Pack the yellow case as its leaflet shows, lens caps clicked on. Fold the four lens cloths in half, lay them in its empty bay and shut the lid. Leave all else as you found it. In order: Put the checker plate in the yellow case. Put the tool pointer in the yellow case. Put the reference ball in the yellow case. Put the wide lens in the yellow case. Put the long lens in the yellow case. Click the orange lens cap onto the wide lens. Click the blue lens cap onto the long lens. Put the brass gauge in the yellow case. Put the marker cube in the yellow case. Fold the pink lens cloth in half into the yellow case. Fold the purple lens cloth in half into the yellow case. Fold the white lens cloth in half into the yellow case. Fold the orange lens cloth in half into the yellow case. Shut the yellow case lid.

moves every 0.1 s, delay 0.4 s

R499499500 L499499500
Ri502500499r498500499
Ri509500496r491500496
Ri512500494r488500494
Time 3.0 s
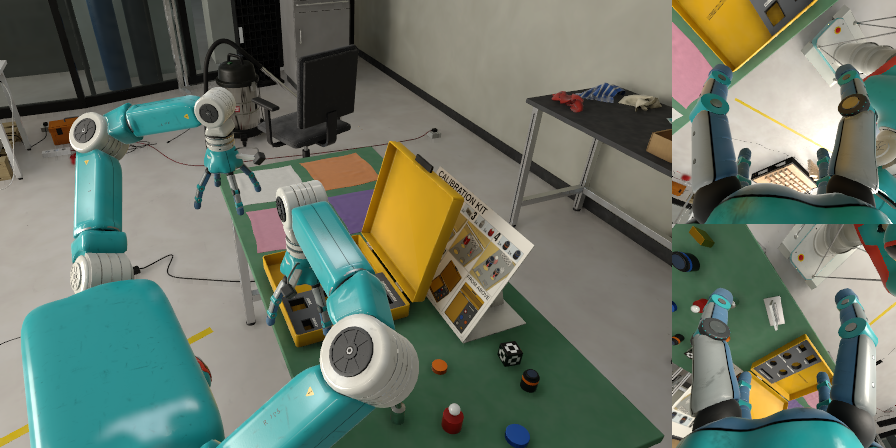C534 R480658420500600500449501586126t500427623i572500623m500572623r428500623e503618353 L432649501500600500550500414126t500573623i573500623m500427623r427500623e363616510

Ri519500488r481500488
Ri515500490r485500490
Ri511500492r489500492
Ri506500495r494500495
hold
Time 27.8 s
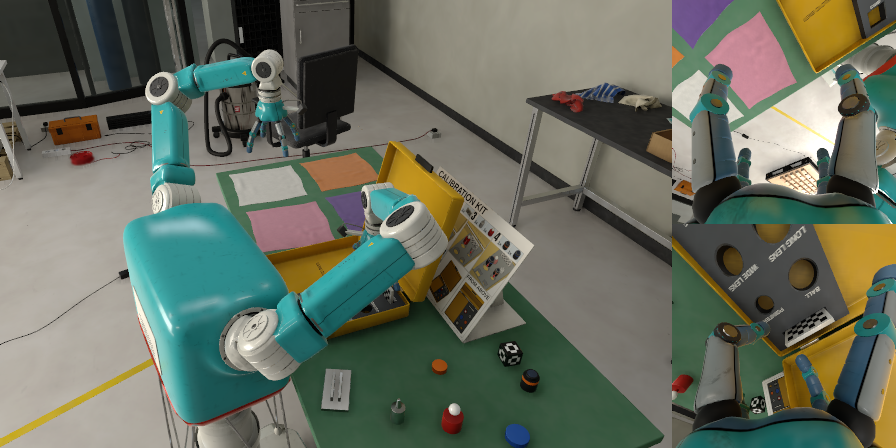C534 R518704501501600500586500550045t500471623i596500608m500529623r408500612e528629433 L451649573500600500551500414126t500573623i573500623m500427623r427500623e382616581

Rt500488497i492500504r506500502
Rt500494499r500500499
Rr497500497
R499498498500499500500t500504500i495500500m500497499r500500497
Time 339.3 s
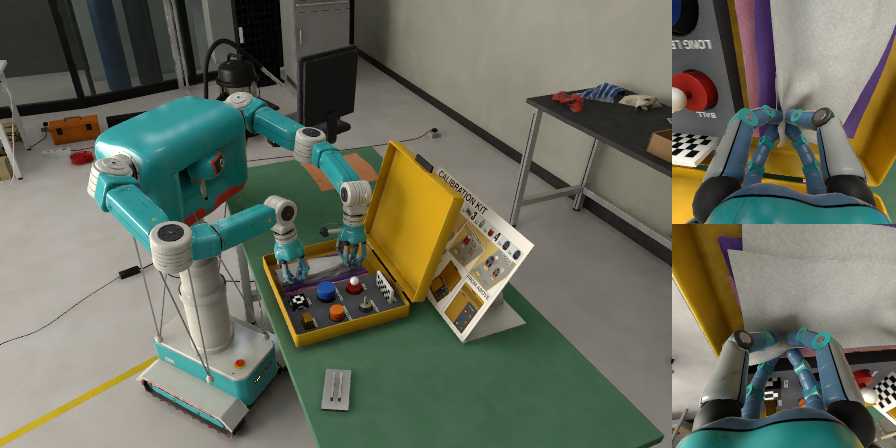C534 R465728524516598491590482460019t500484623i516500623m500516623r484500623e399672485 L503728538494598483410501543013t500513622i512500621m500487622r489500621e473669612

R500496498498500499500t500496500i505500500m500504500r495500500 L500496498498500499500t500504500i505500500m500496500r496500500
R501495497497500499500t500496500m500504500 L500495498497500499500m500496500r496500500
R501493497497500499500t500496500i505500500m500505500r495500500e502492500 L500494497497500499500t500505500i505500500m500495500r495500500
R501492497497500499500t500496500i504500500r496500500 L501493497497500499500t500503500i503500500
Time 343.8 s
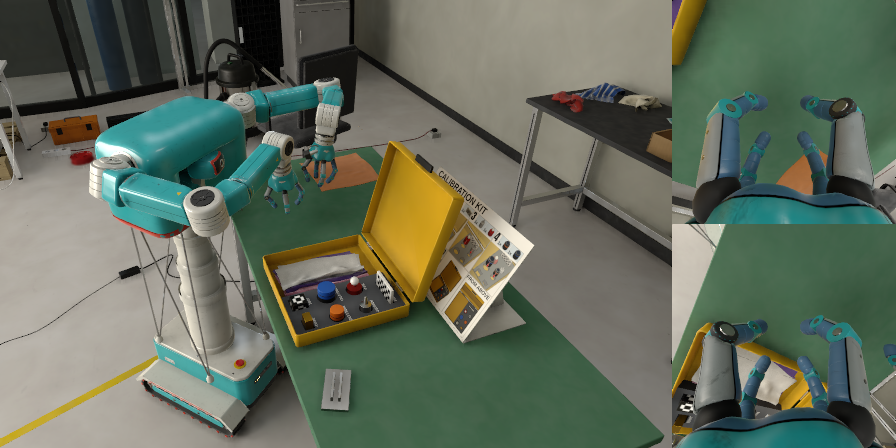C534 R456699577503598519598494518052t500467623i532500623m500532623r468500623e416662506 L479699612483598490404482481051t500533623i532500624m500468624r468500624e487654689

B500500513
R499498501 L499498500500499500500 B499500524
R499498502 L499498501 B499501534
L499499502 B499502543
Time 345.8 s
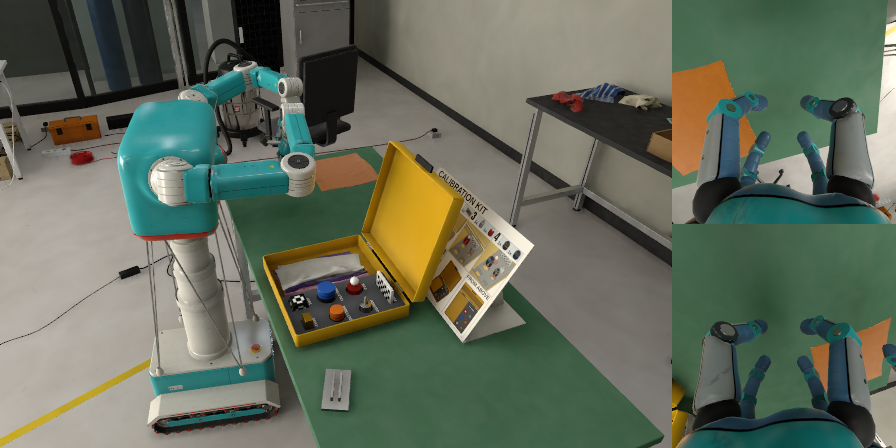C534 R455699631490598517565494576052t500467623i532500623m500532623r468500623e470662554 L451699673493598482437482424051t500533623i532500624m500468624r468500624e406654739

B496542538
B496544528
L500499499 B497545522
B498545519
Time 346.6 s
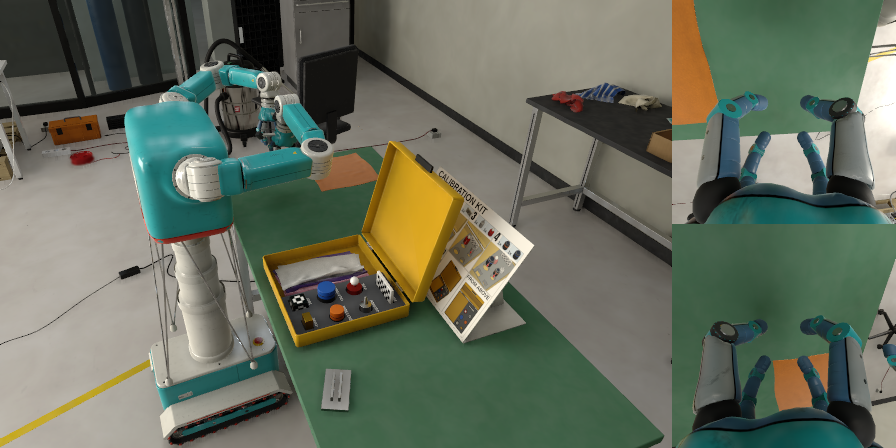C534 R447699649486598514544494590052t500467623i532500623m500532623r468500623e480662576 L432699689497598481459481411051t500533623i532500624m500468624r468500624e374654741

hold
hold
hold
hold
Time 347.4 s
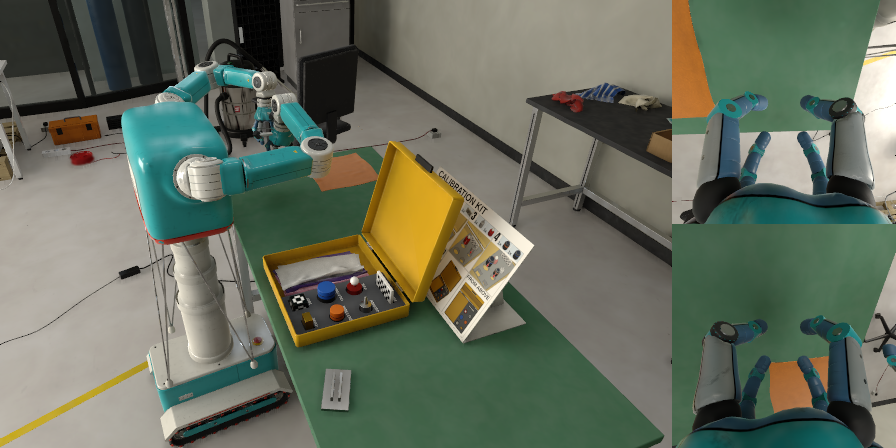C534 R445699650486598513542494591052t500467623i532500623m500532623r468500623e479662578 L429699689498598481461482410051t500533623i532500624m500468624r468500624e371654741

R522510511503501497500t500499500 L524510508500501497500
R529514513503501497500m500501500 L532514510500501496500
R528514517503500496500t500499500i501500500m500501500r499500500 L530514513501501494500t500501500i501500500m500499500r499500500
R527515521504499496500t500499500 L528515516501500494500
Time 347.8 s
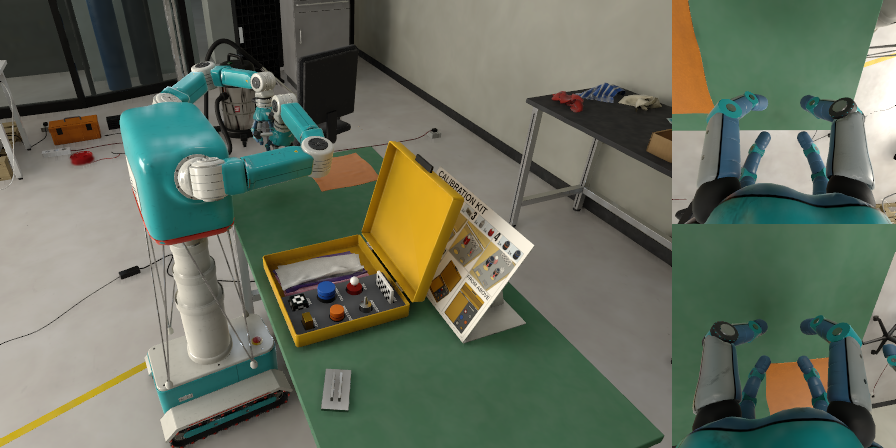C534 R444700652485598513540494592052t500467623i532500623m500532623r468500623e479662579 L428700691499598481463482409052t500533623i532500624m500468624r468500624e368654740

R529517522504499496500t500499500i501500500m500501500r499500500 L529516517500499495500i501500500m500498500r498500500
R530517521504500496500 L531517517500499495500
R529516520504500496500t500499500i501500500m500501500r499500500 L531517516501500494500t500501500i501500500
R529516519504500496500 L530516514501500494500
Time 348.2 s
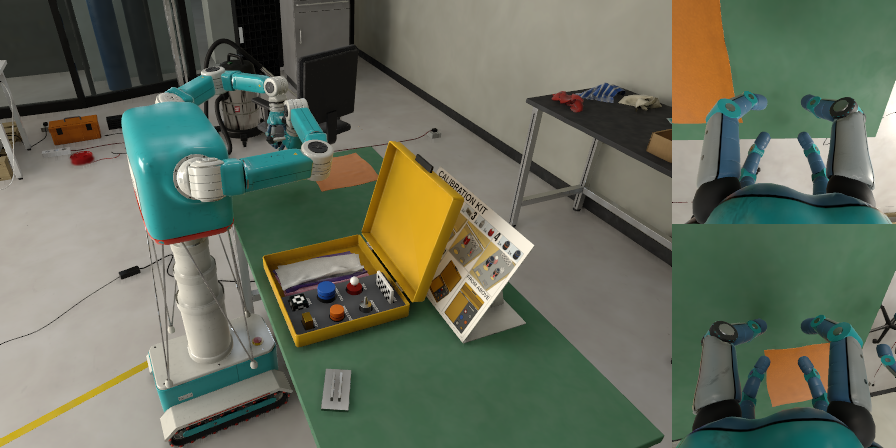C534 R457706657491598518542488590054t500466623i533500623m500533623r467500624e479665578 L443706694504598481458484410054t500534623i533500624m500467624r467500624e377659739

R528517517504500496500 L529517513500500495500
R524518513 L524518511500500497500
R518517509 L518517508
R514517507 L514517506
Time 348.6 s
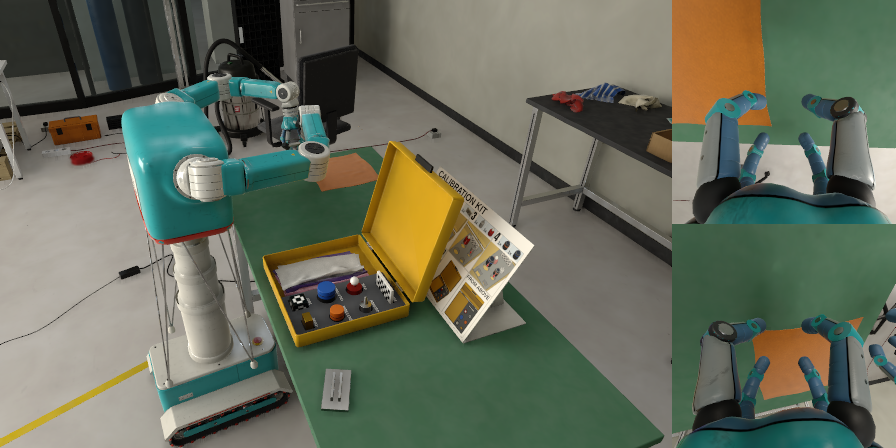C534 R469713666495597522540482590055t500466623i534500623m500534623r466500624e476668582 L455713701511597480458486410056t500534623i534500624m500465624r465500624e382664737

R511517505 L512517505
R507515503 L508515503
R504512501 L503511501
R501508500 L500508500
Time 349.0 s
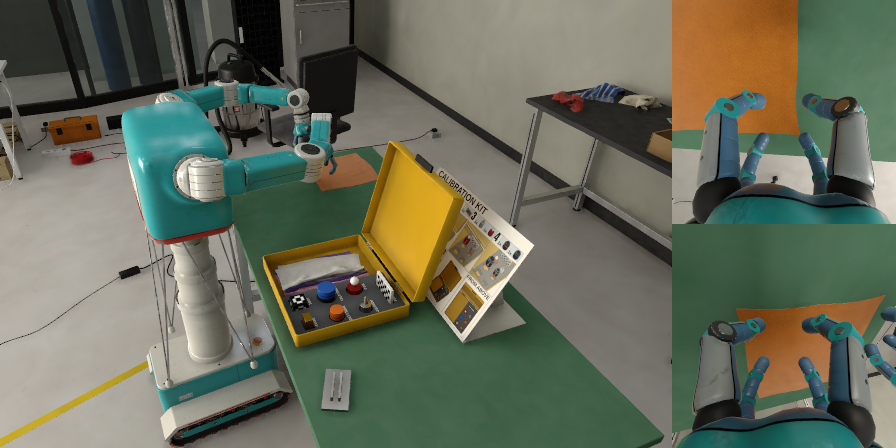C534 R481722673498597526539477589056t500465623i535500623m500535623r466500624e472671587 L468722706516597480457489410057t500535623i535500624m500465624r465500624e389669733

R499506500 L500507500
R499505500 L500505500
R499503499 L499503500
R499501499
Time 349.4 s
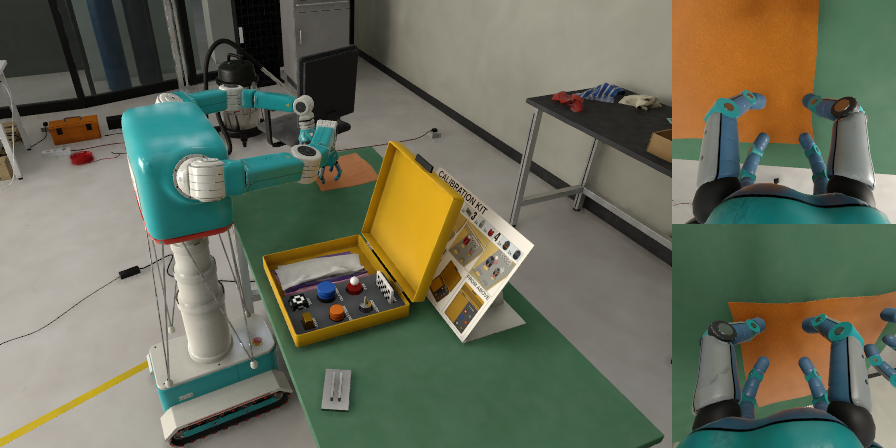C534 R485729674499597526540477589056t500465623i535500623m500535623r466500624e469674590 L472729707516597480457489410057t500535623i535500624m500465624r465500624e392673731

hold
hold
hold
R502498501 L503499501
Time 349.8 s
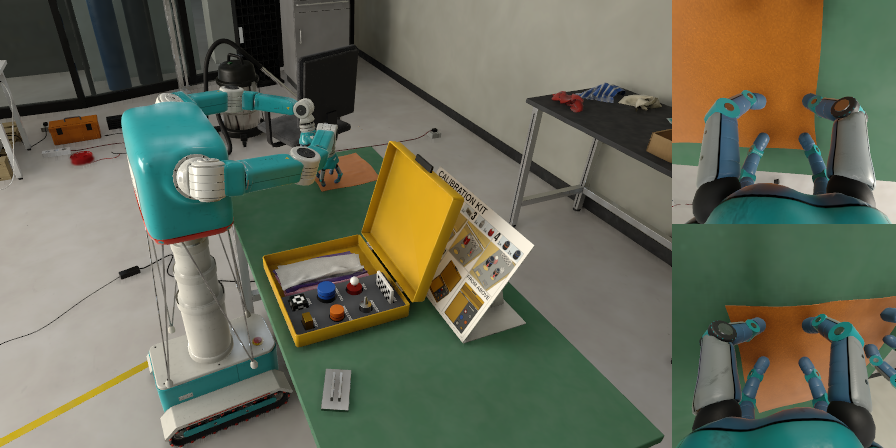C534 R485732674499597526539477589056t500465623i535500623m500535623r466500624e469675590 L472731708516597481457489410057t500535623i535500624m500465624r465500624e392674730

R506499502 L506499502
R508499503 L508499503
R507499503 L508499503
R504498502
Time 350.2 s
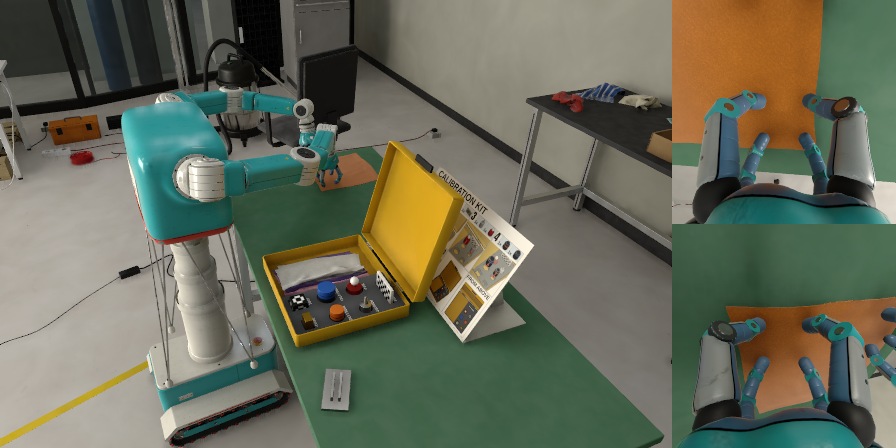C534 R485732674499597526540476589056t500465623i535500623m500535623r466500624e469675590 L472732708516597481457489410057t500535623i535500624m500465624r465500624e392674730

hold
hold
hold
hold
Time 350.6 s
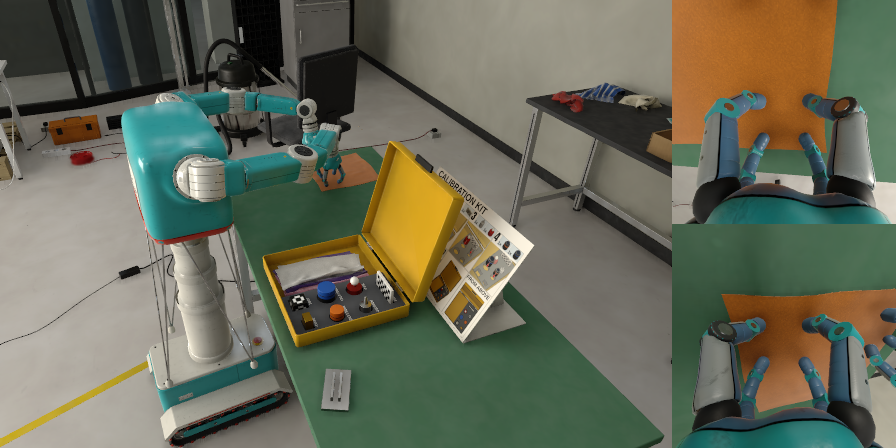C534 R488732676498597526540477589056t500465623i535500623m500535623r466500624e466675593 L476732709516597480458489410057t500535623i535500624m500465624r465500624e395674728

R499499500
R499500500 L500500500
R499501500 L500501499
R499501500 L500501499
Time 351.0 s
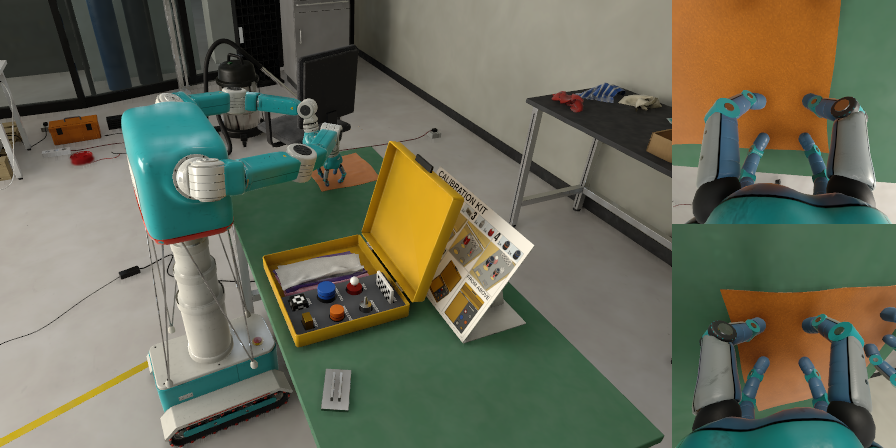C534 R489732676499597526540477589056t500465623i535500623m500535623r466500624e466674593 L476732709516597481457489410057t500535623i535500624m500465624r465500624e395674728

R499501500 L500501499
L500502499
L500502499
R500501501 L500502499
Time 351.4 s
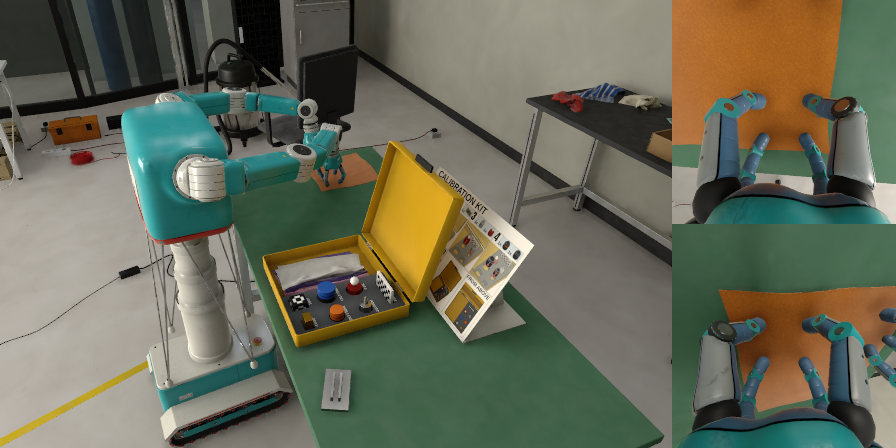C534 R489733676499597526540476589056t500465623i535500623m500535623r466500624e466675594 L476732709516597481458489410057t500535623i535500624m500465624r465500624e395675728

R499501501
R498501500t500499501 L498502499
R497502499 L497501498
R494502498 L494501497r499500500
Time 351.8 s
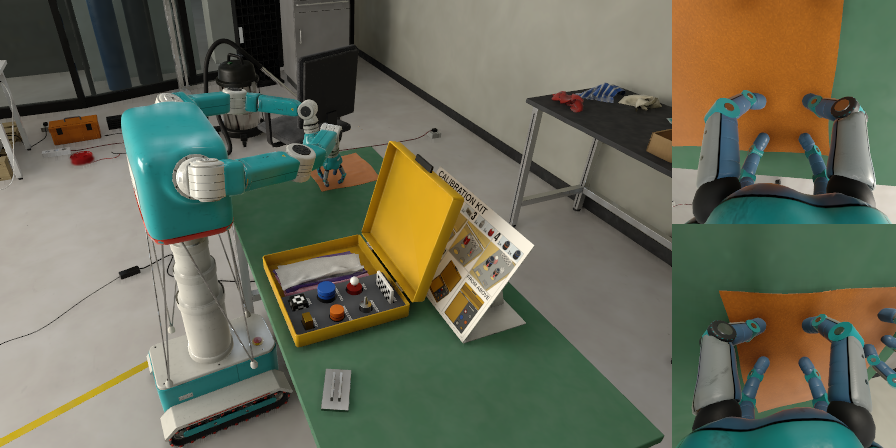C534 R489733676499597526539477589056t500465623i535500623m500535623r466500624e465675594 L476733709516597481458489410057t500535623i535500624m500465624r465500623e396675727

R491501498 L492502495
R487501497 L489501495
R486502495t500495501 L487501494r495500502
R486502494 L487502494r494500502
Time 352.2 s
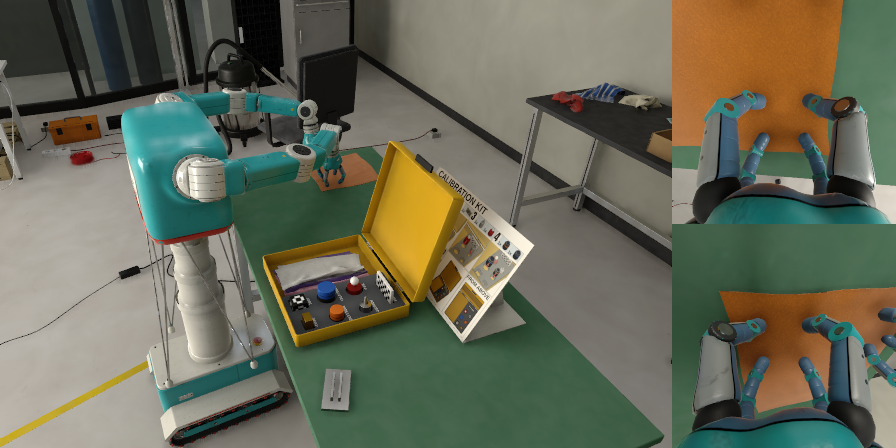C534 R489733676499597526539477589056t500466623i535500623m500535623r466500624e465675594 L476733709516597481458489410057t500535623i535500624m500465624r466500623e395675728

R486502495t500493502 L487502494r493500502
R486502495t500492502 L486502494r491500502
R485503494t500491502 L485502494r490500503
R485503494t500490502 L485503494r489500503
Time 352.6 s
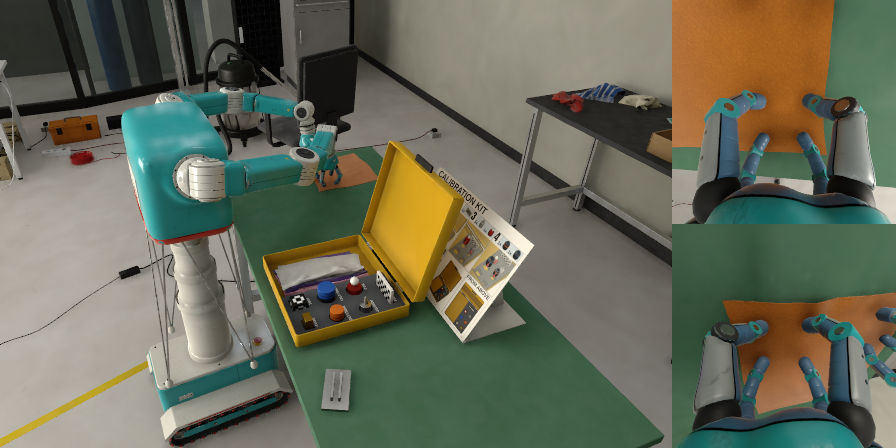C534 R485733675499597526539476589052t500469622i535500623m500535623r466500624e468676590 L472733707516597481457490410057t500535623i535500624m500465624r469500622e392675730

R485503494t500488502 L485503494r487500503
R484503494t500487502 L485503493r485500503
R485503494t500486502 L485503493r484500503
R485503494t500486502 L485504493r483500503
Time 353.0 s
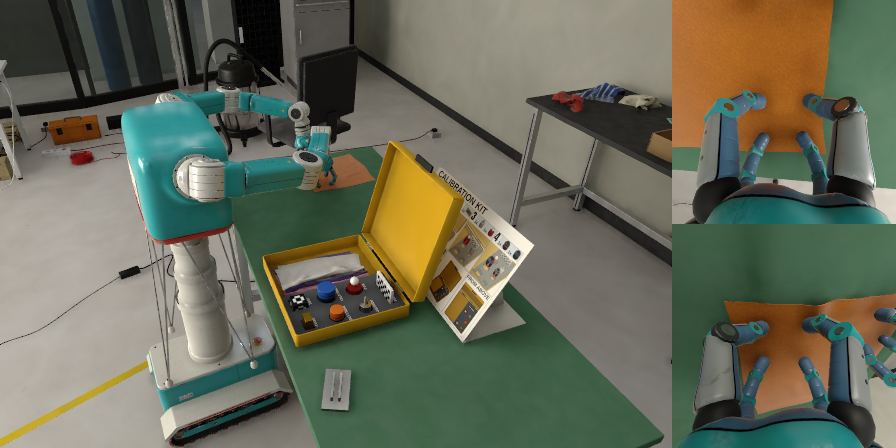C534 R480733673499596526539476589052t500470622i535500623m500535623r466500624e471678587 L467734705517597481457490410057t500535623i535500624m500465624r470500622e388675732

R485504494t500486502 L485504494r481500503
R486504494t500486502 L486504495r480500503
R488504495 L487504495r479500503
R490504496t500485503 L489504496r478500503
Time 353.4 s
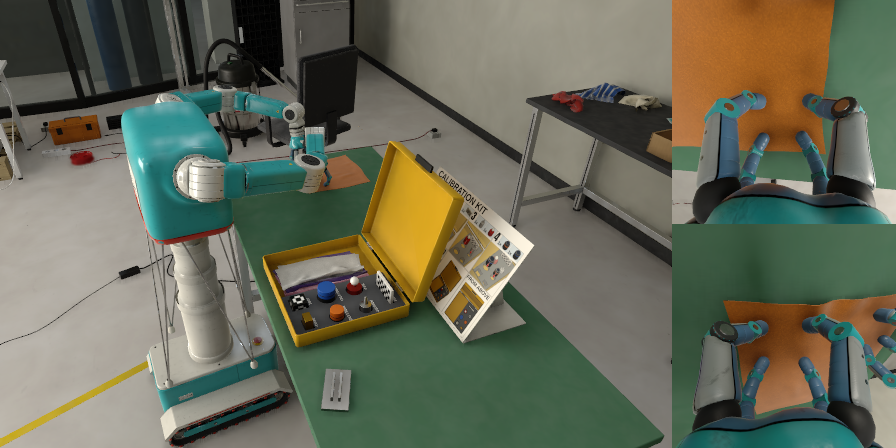C534 R475733671499596526539476589053t500469622i535500623m500535623r466500624e472679584 L463734703517597481457490410057t500535623i535500624m500465624r471500622e384675734

R492503497 L491504497r477500503
R494503497t500484503 Lr476500502
Rt500484502 Lr475500502
Lr474500502
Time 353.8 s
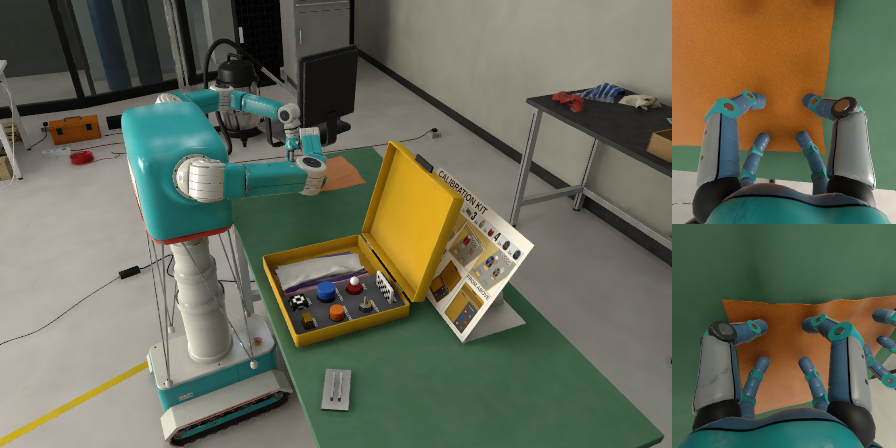C534 R471733669499596526539476589054t500467622i535500623m500535623r466500624e473680583 L458734701517597481457490410057t500535623i535500624m500465624r471500622e381674736

hold
Rt500484502 Lr474500502
R495504497 L493504499r473500501
R493504496 L491504498r472500501
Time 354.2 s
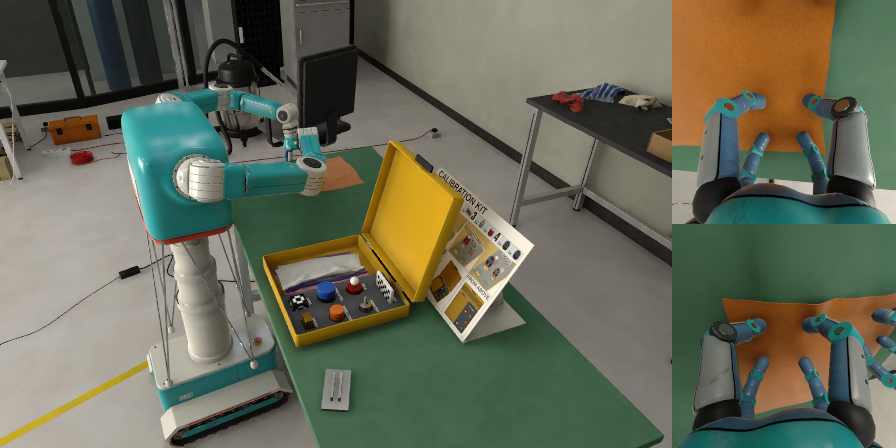C534 R469733669499596526539476589055t500466623i535500623m500535623r466500624e473680582 L457733701517597481457490410057t500535623i535500624m500465624r469500622e380674736

R491503495t500484501 L489505497
R489504494 L487505497r474500501
R487504493 L484505496
R485504493 L482505495
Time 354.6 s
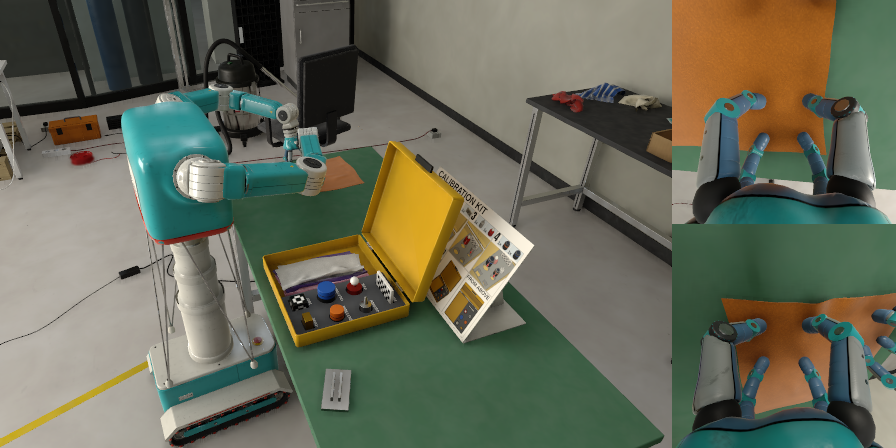C534 R469733669499596526539476589055t500466623i535500623m500535623r466500624e473680582 L457733701517597481457490410057t500535623i535500624m500465624r467500623e380674736

R485504493t500487502 L482505495
R485504492 L482505495
R485504492t500488502 L482505495r476500501
R485504492t500488502 L482505495
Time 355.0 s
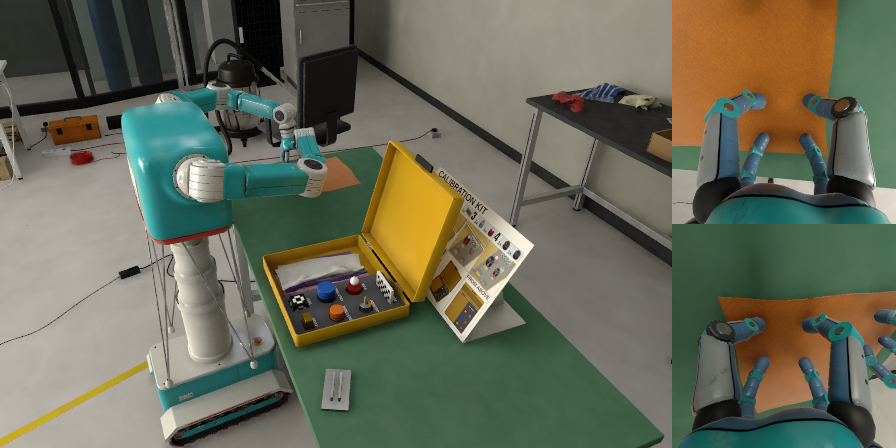C534 R466733667499596526539476589057t500464623i535500623m500535623r466500624e474681581 L454733700517597481457490410057t500535623i535500624m500465624r464500623e378674737

R485504492t500488501 L483505496
R485504492t500488501 L483505496r477500501
R485504492 L482505496
R486504492 L481505495
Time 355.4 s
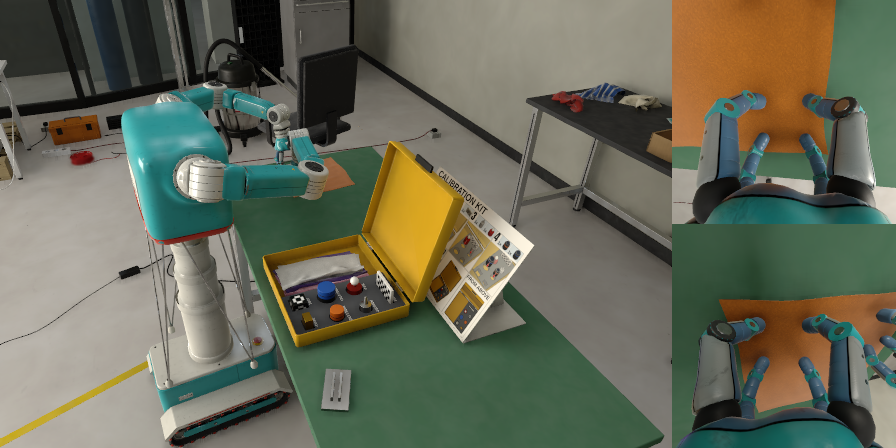C534 R462733665499596526539476589057t500464623i535500623m500535623r466500624e475682579 L449733698517597481457490410057t500535623i535500624m500465624r464500623e374673739

R487504492 L483505496r477500501
R489504493t500487502 L486505497
R491504494 L489505497r477500501
R493504495 L490505498
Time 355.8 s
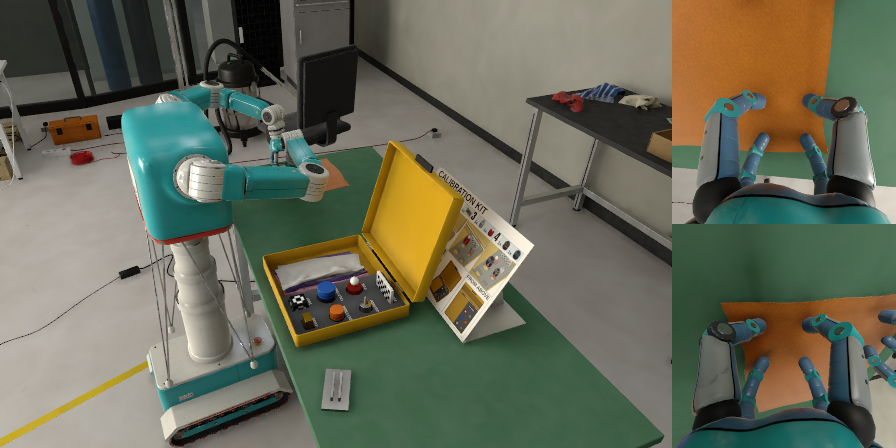C534 R456733663499596527539476589055t500466622i535500623m500535623r466500624e475683578 L443733697517597481457490410057t500535623i535500624m500465624r464500623e370672740

hold
Lr477500501
hold
Rt500485503
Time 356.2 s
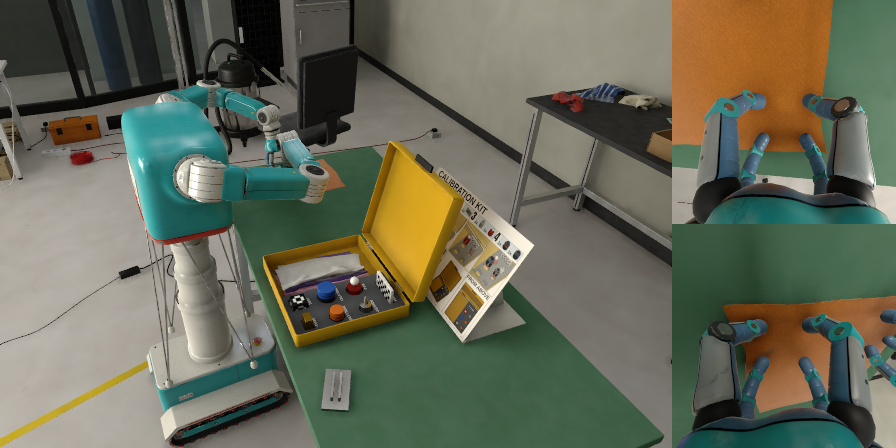C534 R452733661499596527539476589054t500467622i535500623m500535623r466500624e475684578 L440733695517597481457490410057t500535623i535500624m500465624r464500623e367672741

hold
R497503498t500484503 L495504500
R498501498 L495502500
R498498499499500500500 L496499500r478500501
R501494500t500484502 L498495501499499501500
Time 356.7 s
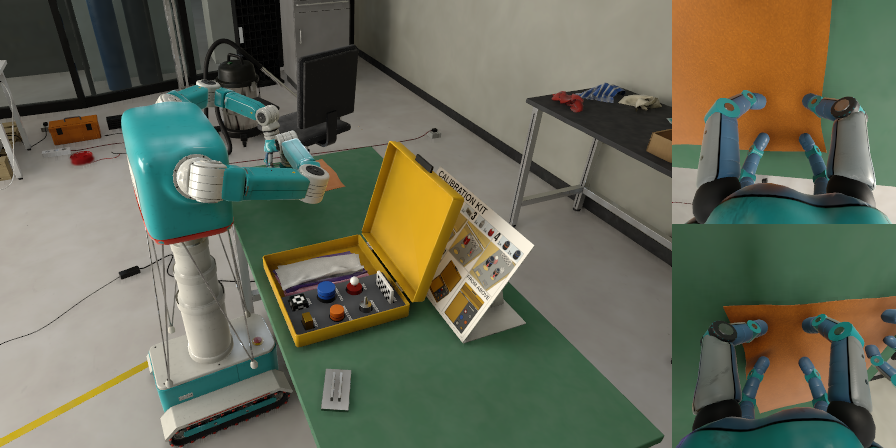C534 R452733660499596527539476589053t500468622i535500623m500535623r466500624e475684577 L439733695517597481457490410057t500535623i535500624m500465624r465500623e367672741

R504492502499500500500 L502492503499498501500
R513493505t500495500 L511492505r491500500
R521495508t500509499 L520494506r508500500
R526497509t500512499 L525497506r518500499
R525498509t500511499 L525499506r518500499
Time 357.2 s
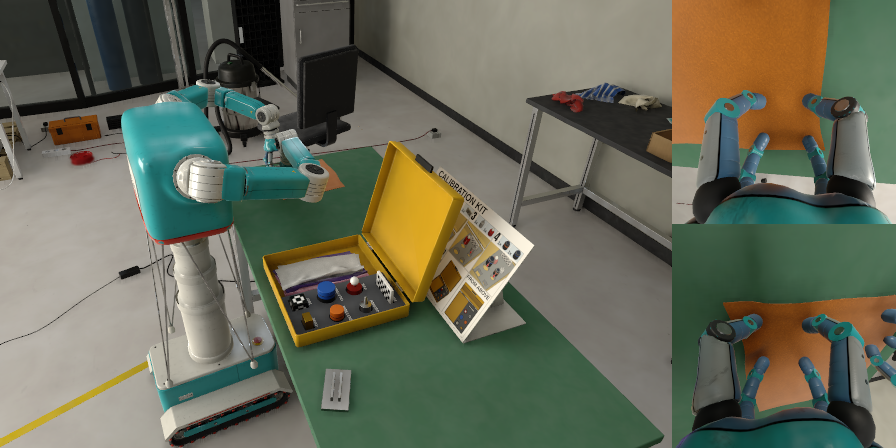C534 R452732661499597526539477589064t500457625i535500623m500535623r466500624e475683578 L439732695516597480458489410057t500535623i535500624m500465624r454500625e367671741

R519502507 L519503505
R513506505t500502499 L513506503r506500499
R507507503t500501499 L507506502
R502506501 L502505501
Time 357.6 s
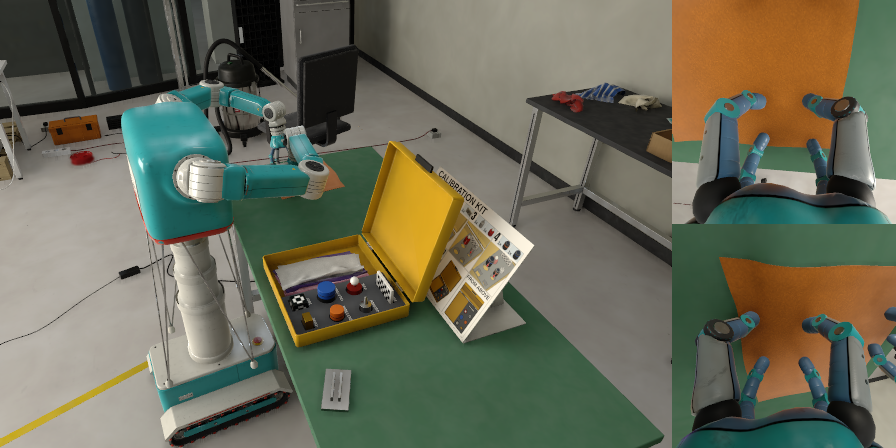C534 R459730663499597525539478589065t500457625i535500623m500535623r466500624e475681579 L445730697516597480459488410057t500535623i535500624m500465624r449500625e372672740

R500503499 L499503500
hold
hold
hold
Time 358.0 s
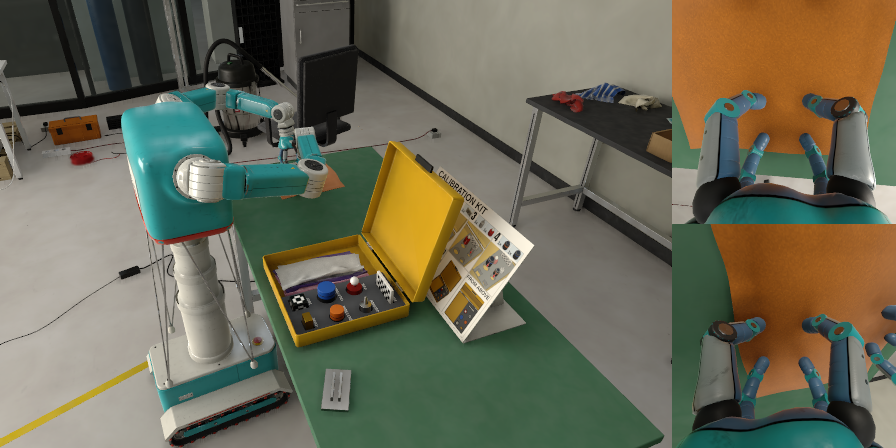C534 R466732666499597525539478589057t500465623i535500623m500535623r466500624e474681580 L453732699516597480459488410057t500535623i535500624m500465624r464500623e377674738

R500501500t500499501 L500501499
hold
Rt500498501
L500501499
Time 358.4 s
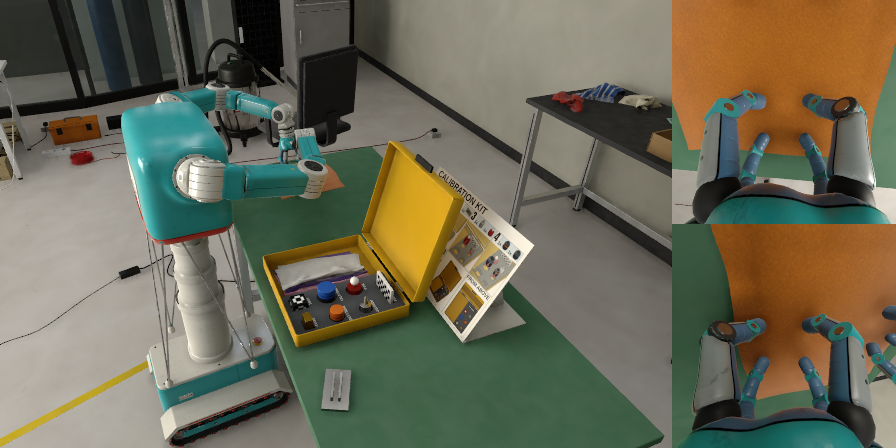C534 R467733666499597525539478589056t500466623i535500623m500535623r466500624e474681580 L453733699516597480459488410057t500535623i535500624m500465624r465500623e377674737

hold
L500501499500500499500
R502501501 L502501500r499500501
R504501502 L505502501
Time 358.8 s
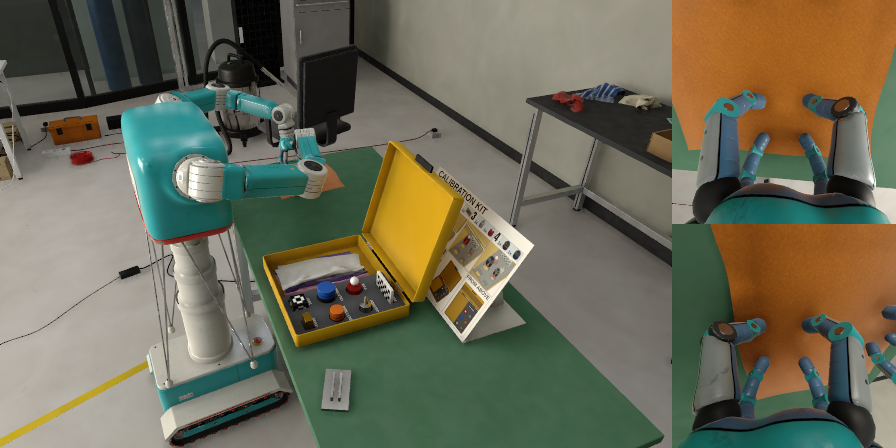C534 R467733666499597525539478589056t500466623i535500623m500535623r466500624e474681580 L453733699516597480459488410057t500535623i535500624m500465624r465500623e377674737

R506501502t500498501 L506501502
R508502502 L507501504
R508502503 L508502504r502500501
R508502503t500501500 L507501504r503500501
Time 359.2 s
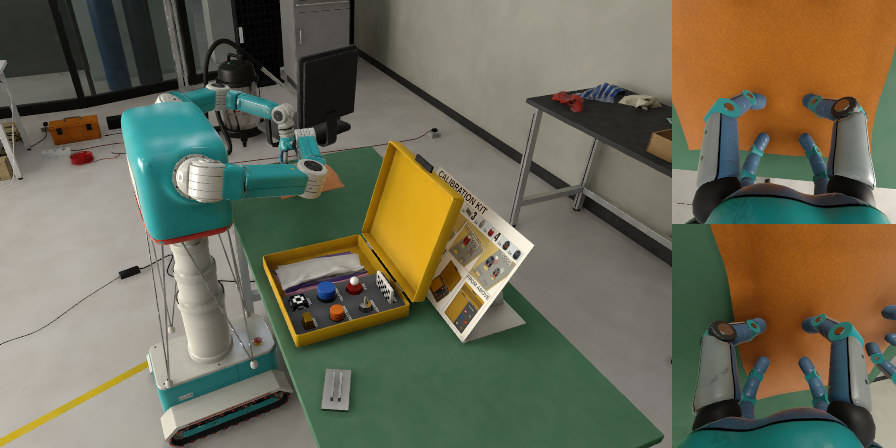C534 R467733666499597525539478589056t500465623i535500623m500535623r466500624e474681581 L453733699516597481459489410057t500535623i535500624m500465624r465500623e377674737

R509502502 L507501504
R509502502t500503500 L507501504r504500501
R508501502 L507501503
R508501502t500503500 L507501503
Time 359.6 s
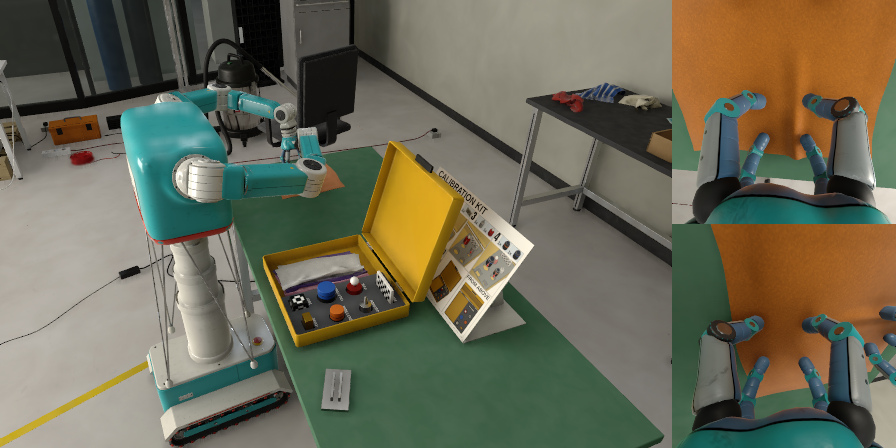C534 R468732667498597525540478589059t500463624i535500623m500535623r466500624e473681582 L455733700516597480459488409057t500535623i535500624m500465624r463500623e379674737

Lr503500500
R503501501t500503500
Lr504500500
hold
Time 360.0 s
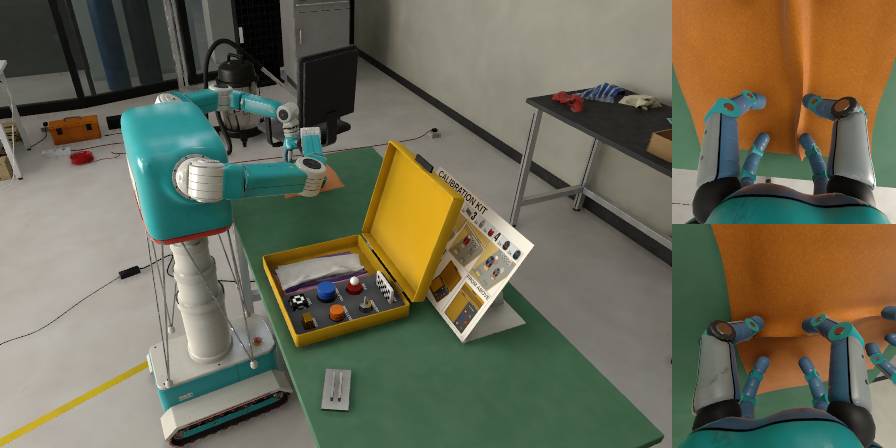C534 R471732668498597524540478589058t500463624i535500623m500535623r466500624e473680582 L457733701516597481459488409057t500535623i535500624m500465624r464500624e381674736

Rt500500499i503500500m500503500r497500500 L502501501500500500500t500502500i503500500m500497500r501500500
R502500501500499502500 L503500501499500502500
R502499503499499505500t500499499i504500500m500503500r496500500 L504498500497501504500t500503500i503500500r499500500
R502498503499500506500t500498500m500503500 L503497499497501505500i503500499m500497499r497500499
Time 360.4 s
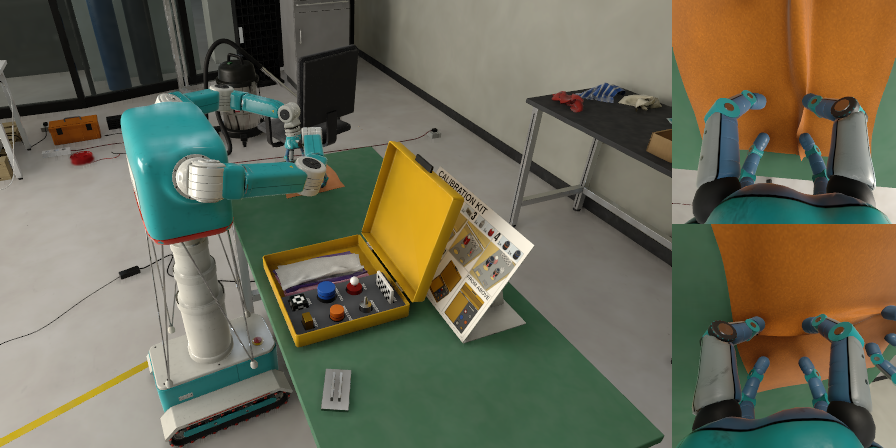C534 R472732668498597525540478589057t500464624i535500623m500535623r466500624e473680583 L458733701516597481459489410057t500535623i535500624m500465624r464500624e381674736

R501497502498500506500t500496500i504500500m500504500r496500500 L503497499497500506500t500503499i503500499r496500499
R501497502498500506500m500503500 L502497499497500506500t500503500i503500500m500497500r495500500
R501498502498500506500i502500500 L502498499498500506500m500498500
L501498500499500504500r498500500
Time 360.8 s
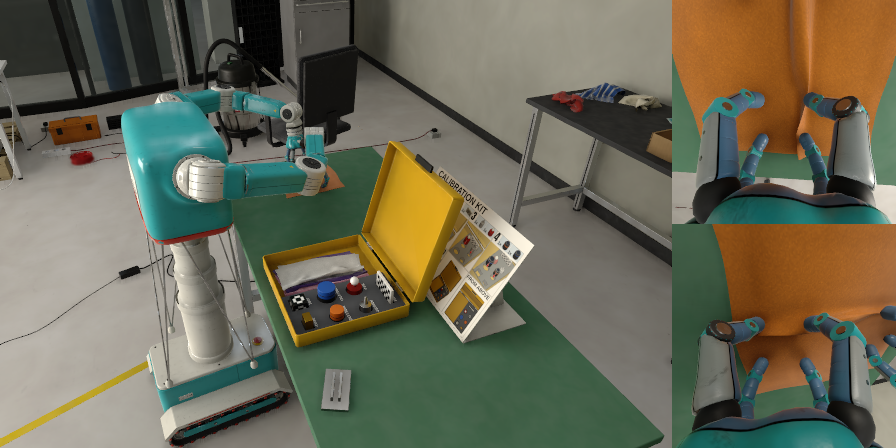C534 R473733669495597524540480590060t500464623i537500623m500537623r463500624e472680584 L459733702512597479459485410061t500537623i537500624m500463624r465500624e383675735

R500498500
R500499500500500500500
hold
hold
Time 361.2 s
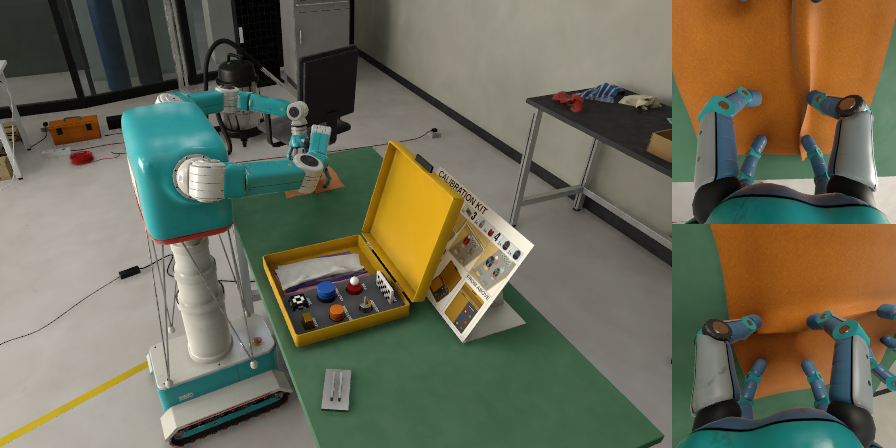C534 R473732670487597521541486590066t500460623i540500623m500540623r460500624e470679587 L460732701504597475460479411067t500540623i540500623m500460623r461500623e388675732

hold
R499500500 L500500499
L500501499
R498501500r499500500 L499502499
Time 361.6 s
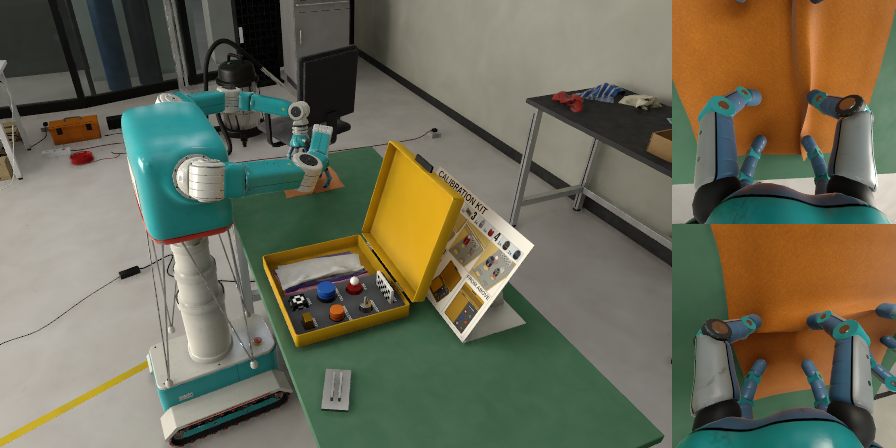C534 R474732670485597520541488590067t500460623i541500623m500540623r460500623e470679587 L461732701502597475461478411068t500541623i540500623m500459623r459500623e389674732

L499502499
Rr499500500 L499503499
hold
R496502499 L496502498
